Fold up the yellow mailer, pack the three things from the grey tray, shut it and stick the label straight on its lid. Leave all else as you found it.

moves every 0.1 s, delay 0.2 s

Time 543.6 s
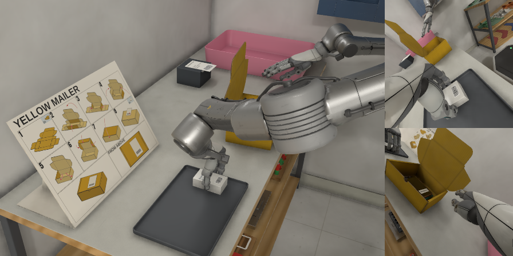C531 R599655595486599501401486505040t530604601i529655605m505666610r481657605e718608584 L521672473500600501457501410047t513483634i524419636m506419636r488419632e549574391

Lt501483498i500504499m500501499r500501500
Lt501484498i500506499m500503499
L501498499t501485498i500508499m500506499r500503499
L501496499t501486498i499509499
L501492500t501485498
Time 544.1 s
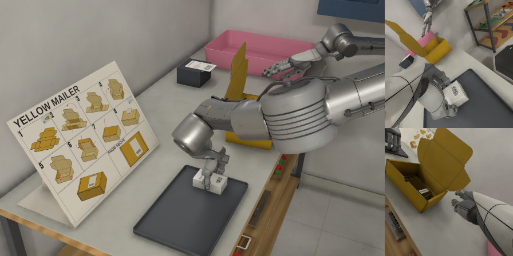C531 R599655595486599501401486505040t530604601i529655605m505666610r481657605e718608584 L521672473500600501457501410045t514480634i525419635m507418635r488419632e549574391

L501488500t501485497i499508499
L502479501500497500500t501485497m500504499r500502500
L504467502500491500500t501485497i500507499e494473489
L510465507500487500500t501485498e493465490
L517474514500484500500t501485498
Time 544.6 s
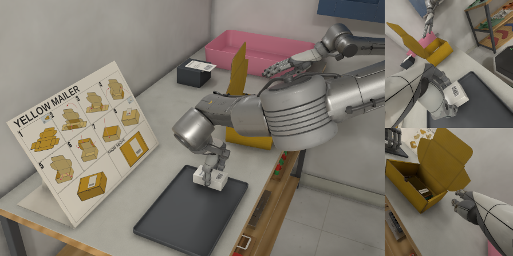C531 R599655595486599501401486505040t530604601i529655605m505666610r481657605e718608584 L521665474500600501460501408045t513481634i524420635m507419635r488419631e547567387

L522485519500483500500t501485498
L524490520500483500500t501485497e495477509
L526492520501484499500t501485497e501503498
L529492521501484499500t501485497e508533487
L529492521501482500500t501485498
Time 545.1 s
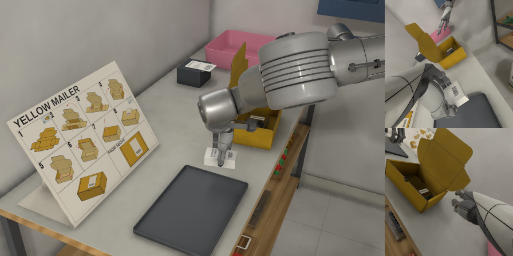C531 R599655595486599501401486505040t530604601i529655605m505666610r481657605e718608584 L530655482500600500488500401045t513480634i525420635m507419635r488419632e545555388

L527492522501481500500t501485498
L526492523501481500500t501485498
L527492524501481501500t501485498
L526492524501481501500t501485497
L524492525501481500500t501485497
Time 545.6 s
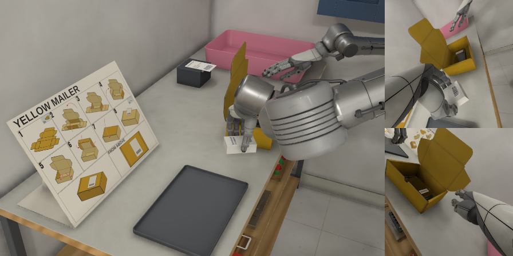C531 R599655595486599501401486505040t530604601i529655605m505666610r481657605e718608584 L545651495500600501519501402045t513481634i525420635m507419635r488419632e552578385

L521494527500481500500t501485497
L516497530500481500500t501485498
L511499534500482501500t501485498e509523543
L509501535500482501500t501485498e510519546
L508501535500482501500t501485497e512518547
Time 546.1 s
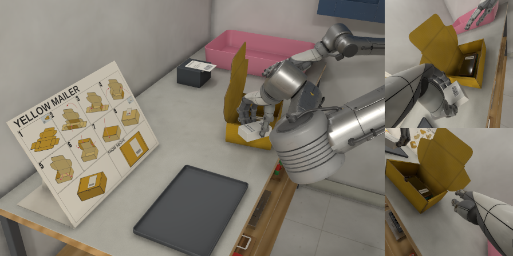C531 R599655595486599501401486505040t530604601i529655605m505666610r481657605e718608584 L555648510500600501552501414045t513481634i525420635m507419635r488419632e557594401

L508501535500482500500t501485497e515517548
L508500535500482500500t501485497e516514550
L508500535500481501500t501485498e518510550
L508501536500481501500t501485498e519505552
L507502539500482501500t501485498e518498554
